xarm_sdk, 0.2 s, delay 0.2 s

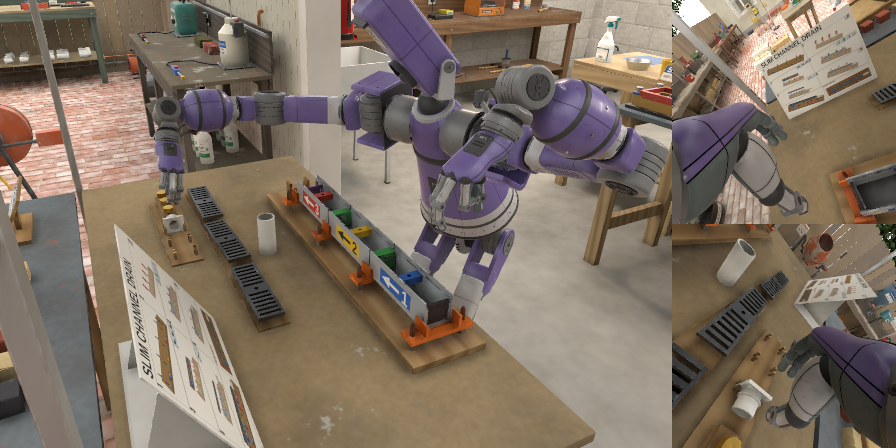R 551 -499 111, 25 -8 -97, 35 94 1, 48, tips 15 15 124, 24 78 125, 6 79 125, -10 40 66. L 478 324 318, 0 0 -100, -98 17 0, 78, tips 15 0 124, 24 -93 125, 6 -93 125, -10 -40 66. Base. Camera 1193 735 728, -63 -61 -47, -69 72 0
right.set_servo_cartesian([551.5, -498.9, 111.4, 179.4, 15.1, 159.3])
right.set_gripper_position(428)
right.move_thumb(14.5, 15.2, 123.9)
right.move_index(23.9, 78.4, 125.2)
right.move_middle(5.9, 78.7, 124.8)
right.move_ring(-9.8, 40.3, 66.0)
left.set_servo_cartesian([477.6, 323.5, 317.7, 179.8, 0.1, -99.9])
left.set_gripper_position(691)
left.move_thumb(15.2, -0.3, 124.5)
left.move_index(23.6, -93.3, 125.4)
left.move_middle(6.3, -93.3, 125.3)
left.move_ring(-9.9, -40.5, 66.3)
base.move(0.0, 0.0, 0.0)

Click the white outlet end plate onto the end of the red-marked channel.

right.set_servo_cartesian([553.7, -503.8, 97.1, 180.4, 15.1, 159.6])
right.move_thumb(14.6, 15.2, 123.9)
right.move_index(23.6, 78.5, 124.8)
right.move_middle(5.8, 78.8, 124.7)
right.move_ring(-9.8, 40.2, 66.2)
left.set_servo_cartesian([477.4, 323.8, 317.6, 179.8, 0.1, -99.9])
left.set_gripper_position(695)
left.move_thumb(15.4, -0.3, 124.5)
left.move_index(23.6, -93.5, 125.3)
left.move_middle(6.3, -93.5, 125.3)
left.move_ring(-9.9, -40.6, 65.5)
base.move(0.1, 0.0, 0.0)
